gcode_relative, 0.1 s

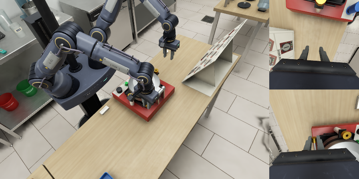R 534 35 984, 0 -4 -100, -100 3 0, 17. L 423 396 981, 0 0 -100, -100 -6 0, 36. Base. Camera 848 -300 1692, -47 41 -78, 76 64 -12

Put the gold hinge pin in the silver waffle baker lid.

T1 G91 G1 X0.0 Y2.3 Z0.3 A0.0 B0.0 C0.0 S0.0
